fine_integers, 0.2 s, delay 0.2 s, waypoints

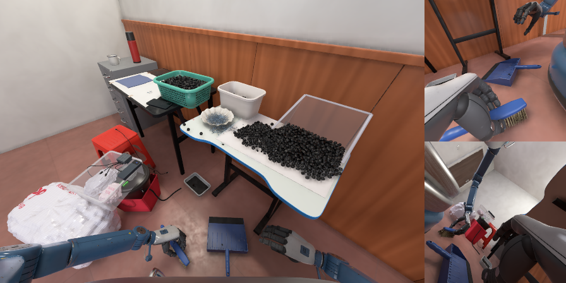R 432 -289 229, 44 62 -65, 17 66 74, 79, tips 21 16 177, 30 117 178, 6 117 178, -18 118 173, -39 121 155. L 456 194 64, -23 -29 -93, -66 75 -7, 33, tips 21 -34 177, 29 -89 178, 6 -88 178, -18 -87 173, -39 -86 156. Head 0 40. Camera 138 -1 1160, 76 0 -65, 0 -100 0
43243,-28927,22906,4748,25259,10738,7937,2125,1623,17673,3012,11705,17841,553,11674,17828,-1764,11770,17261,-3909,12080,15550,45618,19445,6402,9714,-26286,2858,3322,2113,-3416,17685,2937,-8905,17844,592,-8830,17838,-1801,-8699,17282,-3915,-8578,15555,-2,6995

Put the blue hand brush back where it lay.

43274,-28907,22942,4752,25257,10744,7977,2134,1590,17675,3009,11722,17842,556,11689,17832,-1761,11786,17263,-3900,12079,15550,45553,19447,6311,9722,-26273,2858,3306,2086,-3599,17651,2939,-8937,17821,592,-9030,17838,-1801,-8899,17282,-3915,-8778,15455,-76,7144
